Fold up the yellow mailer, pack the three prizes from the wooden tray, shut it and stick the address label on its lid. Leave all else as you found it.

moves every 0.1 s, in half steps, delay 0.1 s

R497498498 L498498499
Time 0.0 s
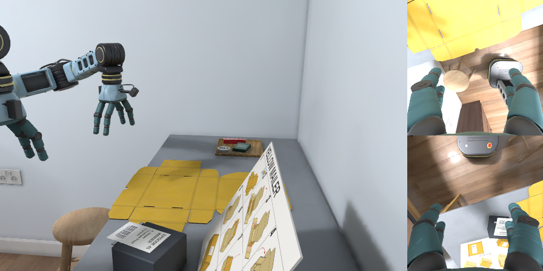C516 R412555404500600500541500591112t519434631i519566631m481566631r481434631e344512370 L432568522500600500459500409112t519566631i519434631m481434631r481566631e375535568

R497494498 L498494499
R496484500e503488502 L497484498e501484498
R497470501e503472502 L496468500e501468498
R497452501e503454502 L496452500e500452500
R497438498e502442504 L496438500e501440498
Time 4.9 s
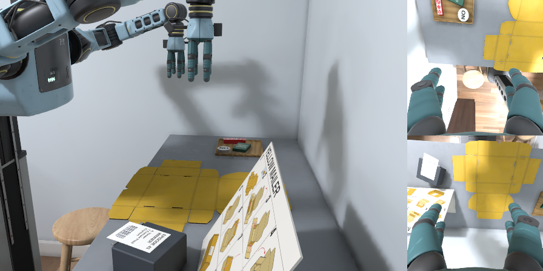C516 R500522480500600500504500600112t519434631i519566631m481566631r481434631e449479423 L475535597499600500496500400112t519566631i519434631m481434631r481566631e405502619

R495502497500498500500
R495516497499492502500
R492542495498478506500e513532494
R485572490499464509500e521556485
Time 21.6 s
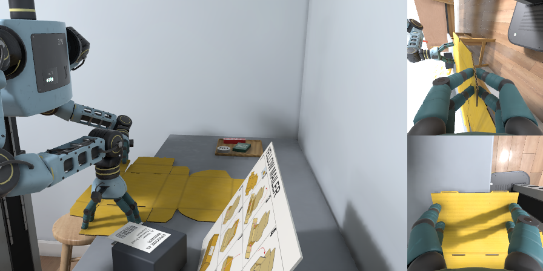C516 R443617458500600500400500510112t519434631i519566631m481566630r481434631e409557390 L424614560511541410490591540000t519505630i519492630m481493630r481506630e355558579

L517488499492496568500i500527483m500528481r500474484
L517490499492494568500
L517490499492492568500
L515492498492490568500r500476485
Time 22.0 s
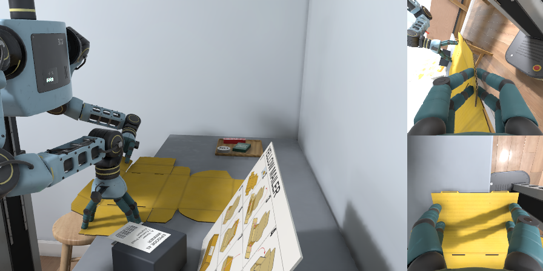C516 R443617458500600500401500511112t518434631i519566631m481566631r481434631e409557390 L427612561499539408457583535000t519506630i519493630m481493631r481505629e361559585

L515492498492488568500e540492537
L515494498492486568500e538488541
L514496500495484568500e536488537
L514496500495484568500
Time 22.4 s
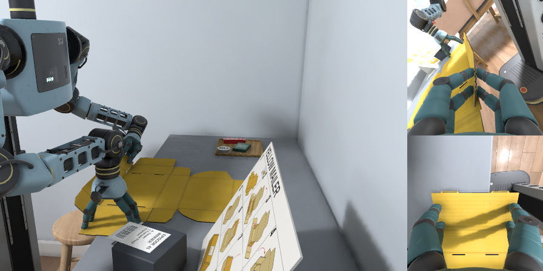C516 R443617458500600500401500511112t518434631i519566631m481566631r481434631e409556390 L429611560492533406428563528000t518506630i519493630m481493631r481505629e368559590

L514496500496482566500
Rm500499500 L515496498498482567500
L514498500500480567500
L515498498500480567500
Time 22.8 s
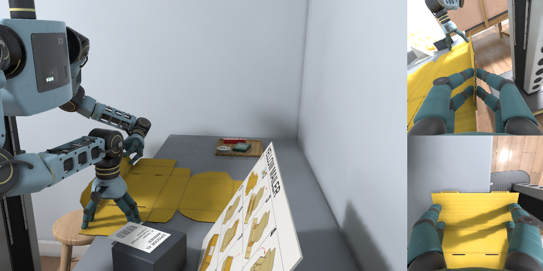C516 R443617458500600500401500511112t518434631i519566631m481566631r481434631e409556390 L431610560490528404408534519000t518505630i519493630m481492631r481505629e372558593

L513498499503478566500
L515498498504478564500m500530480r500477486
L515500498506476565500
L515500498509476565500
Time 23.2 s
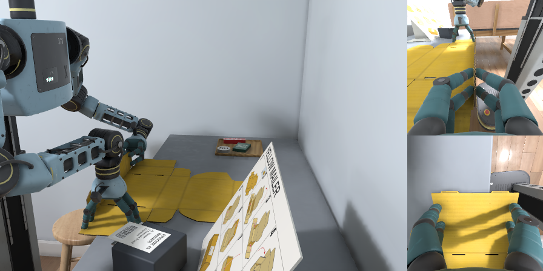C516 R443617458500600500401500511112t518434631i519566631m481566631r481434631e409556390 L434610560492526404400500509000t518505630i519493630m481493631r481505629e374558594

Rm500498501 L518502497512476564500
Rt500501500i500500499 L518502497514476563500
L518504497517476563500
L518506497517476563500
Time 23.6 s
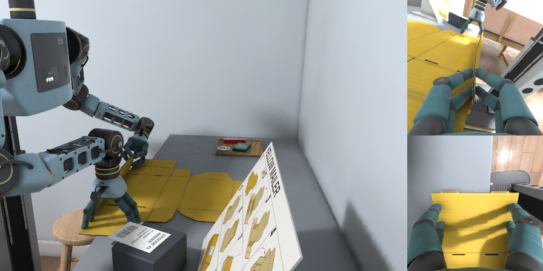C516 R443617458500600500401500511112t519434631i519566630m481566631r481434631e409556390 L437610560494531405408462493000t519505629i519492630m481492631r481505629e375557596

Ri500500501 L517508499520478562500
Ri500500501 L515508498521480563500
L515510498524480563500
Rt500502501r500505501 L508508498517486541500m500531479r500478488
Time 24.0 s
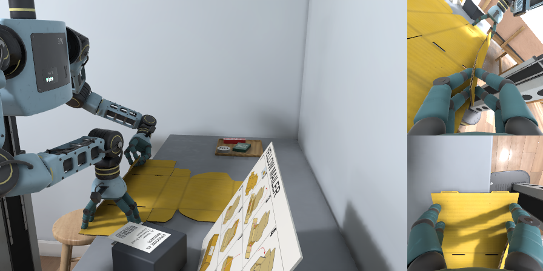C516 R443617458500600500401500511112t519434631i519566631m481566631r481434631e409556390 L439611559493538408424438481000t519505629i519492630m481492631r481505629e376556598

L497502501502498501500
L488498504486508465500
L483496504479516444500
Rm500498501 L479494503476520433500m500532477r500479488
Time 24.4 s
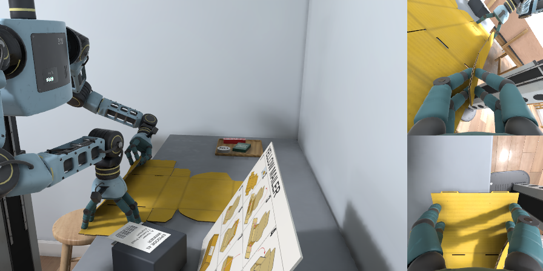C516 R443617458500600500401500511112t519434631i519566631m481566631r481434631e409556390 L439612559493539408424438479000t519505629i519492631m481492631r481504629e377555599

Rr500504502 L476494504477524428500
L475494503479526428500
L475494503480528426500
Ri500499500 L479496503486524437500
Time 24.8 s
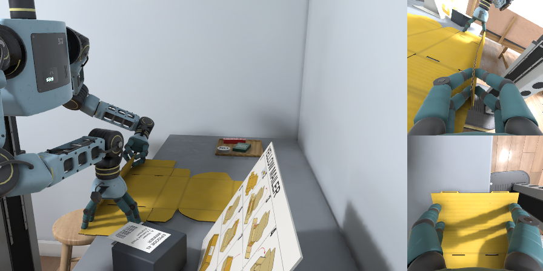C516 R443617458500600500401500510112t519434631i519566631m481566631r481434631e409556390 L436610560494529404403474498000t519505629i519492631m481492631r481505630e374558595

L486498500491516459500
Rr500505502 L493498500
Rt499502501
Ri500499501
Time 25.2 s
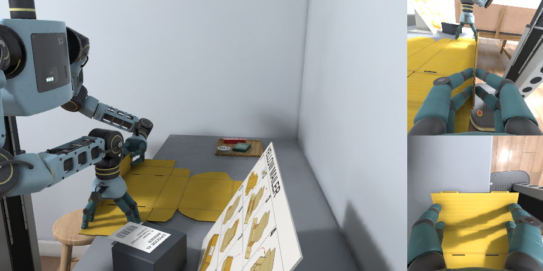C516 R443617458500600500401500510112t519434631i519566631m481566631r481434631e409556390 L434610560493526404400492505000t519505629i519492631m481492631r481505630e374558594

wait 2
Rt500502501 L497498501t500491496i500515493m500518491r500489495
L499498502t500499500i500499500m500501500r500501500
Lt500502500i500498500m500498500r500502500
L498496506t500504500i500496500m500496500r500504500
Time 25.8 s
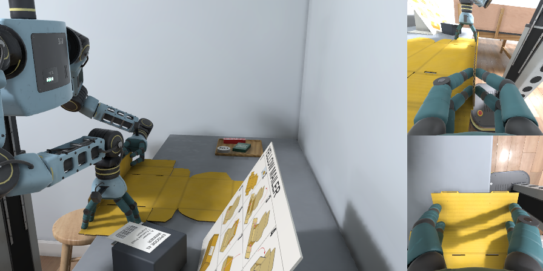C516 R443617458500600500401500510112t519434631i519566631m481566631r481434631e409556390 L434610560492526404400492506000t518506630i519491631m481491631r481506630e374558594

L501492524t500511500i500490499m500490499r500512500
L504486545t500520500i500484500m500482499r500518501
L510482559502498504500t500520500m500485499e521482527
Rm500498502 L517478558505496510500m500492500e523480531
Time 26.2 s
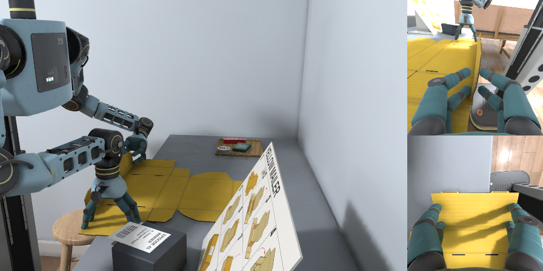C516 R443617458500600500401500510112t519434631i519566631m481566631r481434631e409556390 L434609563492526404400492506020t519518630i519482631m481481631r481516631e375558595

L530478550512492522500t500502500
L546476536516488534500t500497501r500502500
R495512497500500493500 L563476521524484548500t500496501
R492510497497500486500r500504503 L575476509529480559500
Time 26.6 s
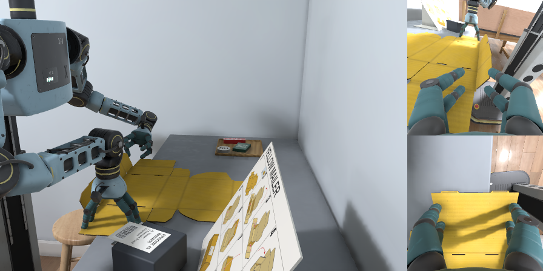C516 R443617458500600500401500510112t519434631i519566631m481566632r481434631e409556390 L438606572493530405402482502038t519529631i519474631m481473631r481525631e379555600

R490510496497500479500m500497501 L582476502532476565500
R489508498496498476500i500498501m500497500 L585478497534474569500
R490510496496498476500r500504501 L587484493534474569500
R492510497496500476500r500504501 L589492490534474569500
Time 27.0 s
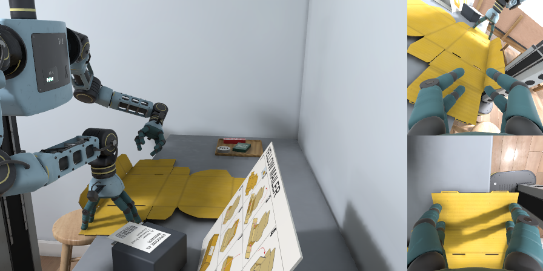C516 R442616458508600499401508510112t519434631i519566631m481566632r481434632e407556389 L450603573491542410414452486036t519526631i519474631m481473631r481526631e387552604

R492510497496500476500 L588504487536474570500
R492510497498500477500i500499500 L589516483536474570500
R495510497497498482500t500501500r500504500 L588524480537474568500
L586530476537474568500
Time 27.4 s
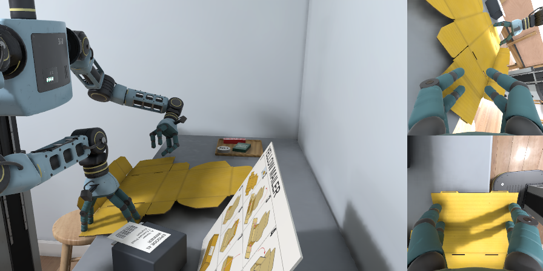C516 R442616458519598498402519510112t518434631i519566631m481566631r481434632e405556388 L464603572484553417441428465036t519526631i519474631m481473631r481526631e402551604

R498512496500500493500r500505501 L582532471535476565500
L575532467532478558500
Rr500502501 L562528459527482548500
Rt500499500r500498500 L547522452521486537500m500490503
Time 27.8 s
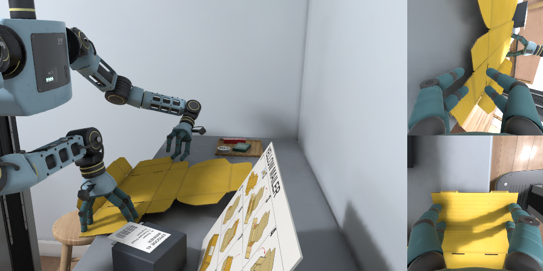C516 R441615458522597498403522510112t519435631i519565631m481565631r481437632e404556387 L477608569473560425475420445036t519526631i519474631m481482629r481526631e420552596

Rr500497499 L529514443516490524500m500493502
L513506438510494514500m500498500
Rr500497499 L501502434
Rm500499500r500497499 L496500436
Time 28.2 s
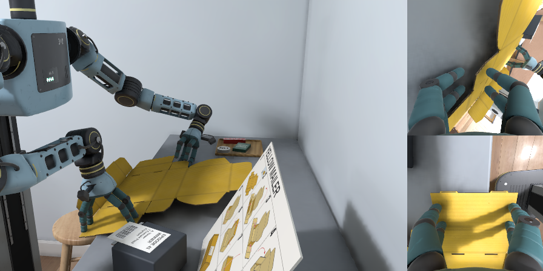C516 R441615458523597498403523510112t519434631i519565631m481565631r481436632e404556387 L483612560467562429493423436036t519526631i519474631m481473631r481526631e429553588

Ri500501500m500500501r500496499 L495500452
R502512497m500501500 L498500470
hold
hold
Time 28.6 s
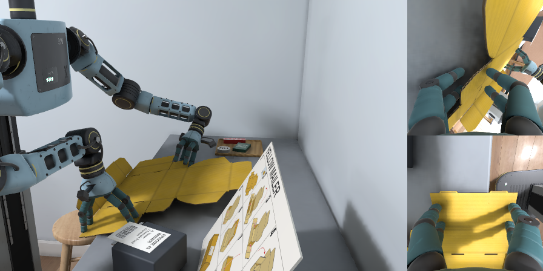C516 R441615458523597498403523510112t519434631i519565631m481565632r481434631e404556387 L482612553467562429493424436036t519526631i519474631m481474631r481526631e428555587

Ri500501500
hold
Ri500502500 Lt500494500i500505500m500505500r500495500
R502512497499500502500
R502514497500500507500m500501500 Lt500494500i500505500m500505500r500495500
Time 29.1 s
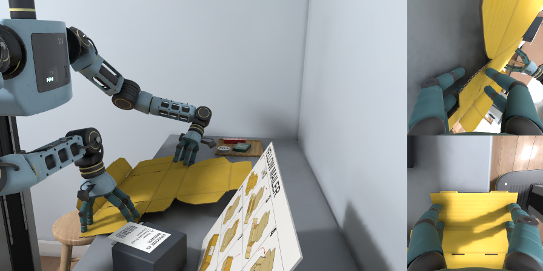C516 R441615458523597498403523510112t519434631i519566631m481565631r481433631e404556387 L482612552467562429493423436031t519524631i519476631m481476631r481524631e428555587

R503514495501500513500r500500499 Lt500499500i500505500m500505500r500495500
R503516495500500514500t500499499 Li500505500m500505500r500495500
R503516495502500515500i500502499 Li500505500m500505500r500495500
R502516497502500515500r500500501 Li500505500m500499500r500495500
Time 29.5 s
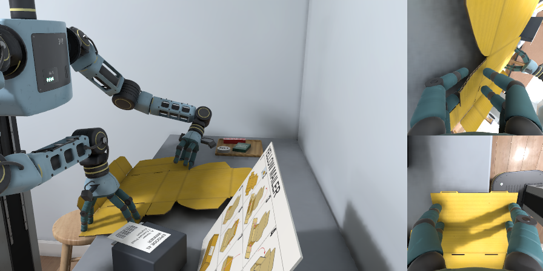C516 R442616458515599498402516510112t519434631i519566632m481566631r481433630e406556388 L482612553467562429493423436023t519521631i519482631m481481631r481518631e428555587

R502516497502500515500 Li500505500r500495500
R502514497502500515500r500501501 Li500505500r500495500
R502516497502500515500 Li500505500r500495500
R500514496500500514500t500499500 Li500505500r500495500
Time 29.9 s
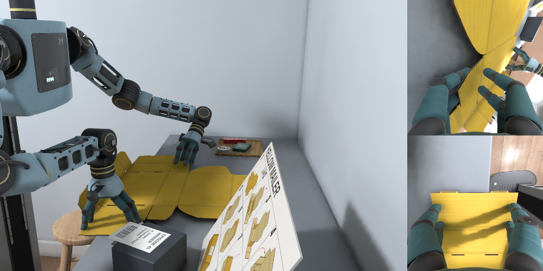C516 R442616458506600500401506510112t519434631i519566631m481566631r481433631e408556389 L482612552467562429493423436018t519521631i519487631m481479631r481512631e428555587

R499514497r500501500 Li500500499r500495500
R498512496500500504500i500501499r500501500 Li500499500r500495500
Lt500498499i500502499m500502499r500499499
Lt500489496i500516493m500515495r500487493
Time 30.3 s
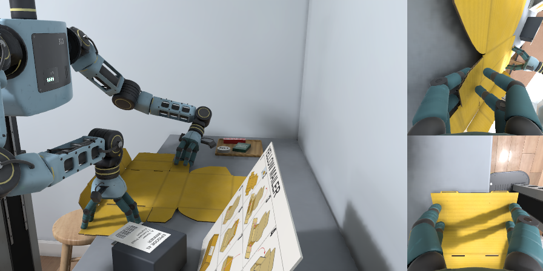C516 R443617458500600500401500510112t519434631i519566631m481566631r481433631e409556390 L482612552467562429493423436018t519521631i519487631m481479631r481507631e428555587

Rr500502501 Lt500481492i500529484m500528487r500476484
Lt500478490i500533478m500533482r500471479
Rm500500499 Lt500485493i500528481m500527484
Lt500487494
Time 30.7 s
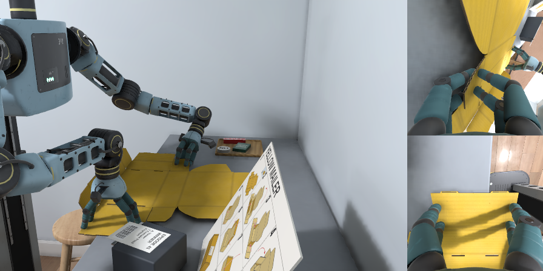C516 R442617458500600500401500510112t519434631i519566631m481566631r481433631e409556390 L482612552467562429494423436000t518510627i519496628m481489628r481503629e428555587

Lm500525485
L498498499498500496500
L493494503491502480500
Rm500500501 L487492506481502462500
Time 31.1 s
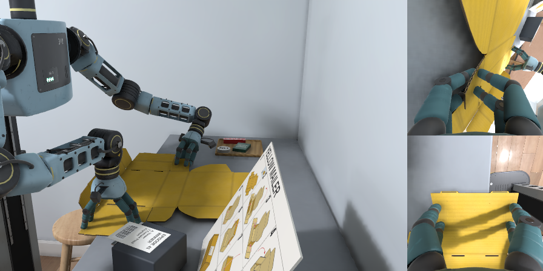C516 R442617458500600500401500510112t519434631i519567630m481566630r481433631e409556390 L482612552467562428493423437000t518510627i519496628m481489628r481503629e428555587

Ri500500501 L482490510475504446500
Rr500502501 L479490510470506439500
L479490510468508435500i500528480
Rr500503501 L479492510468510435500
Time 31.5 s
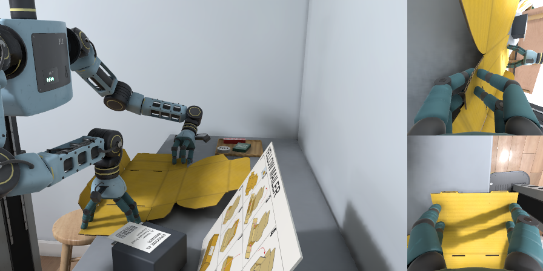C516 R442617458500600500400500509112t518434631i519566631m481566631r481433631e409556390 L480611553481559421471420447000t518509627i519495629m481490628r481504629e418557592

R498512496 L479496510468512435500t500490495i500529479
Rt501500501m500499501 L481498512470514436500
L482500510470518436500i500529478m500523486
L485500509471520434500
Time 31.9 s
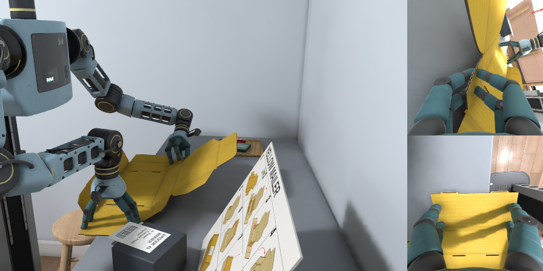C516 R442617458501600500400501509112t518434631i519567631m481567631r481434631e409556390 L477610554494548413442427464000t518509627i519495629m481491628r481504629e409559594

Rt501500500 L486500510472522435500r500471479
L487500509475524435500
Ri500499499m500498500 L487500509477526436500
Rt501500499 L489500510478526434500r500470478
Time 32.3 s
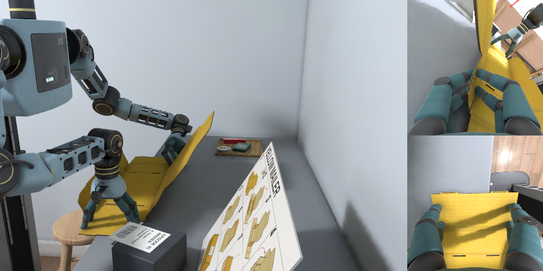C516 R442617458501600500400501509112t518434632i519567631m481567631r481434631e409556390 L475610555497536407417447482000t518509627i519495629m481491628r481505629e407561592

L489500510481528433500
L490500508483528433500
Rt502501500i500499501 L490500508487530435500m500522487
Rm500497501r500502502 L492500509488530433500
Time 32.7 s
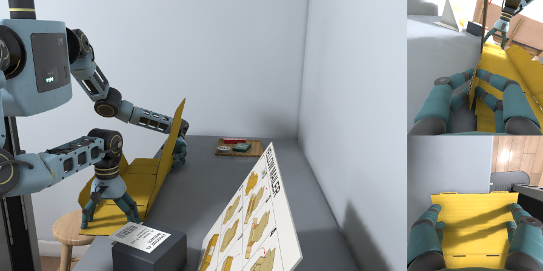C516 R442617458501600500400501509112t518433630i519566630m481567630r481434631e409556390 L473610555493528404402481501000t518509627i519495629m481491628r481505629e410563589

L490498508491530433500
Rt501501501 L487498509493530432500i500530477m500521487r500469477
Ri500499501 L485500509498528432500
Rt500501501 L482500510501528432500
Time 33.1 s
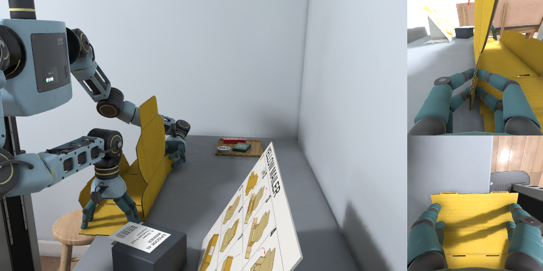C516 R442617459501600501400501509112t520433631i519566631m481566631r481434632e409556390 L471610555488527404403516517000t518509627i519495629m481492628r481505629e412563588

L482504510502526430500t500491496
Rt500502501i500499501r500503501 L482506510504524429500m500520488e474496519
Rt500502501m500497502r500503500 L485508509506522430500r500469476
L485508509509522430500t500490495r500468474
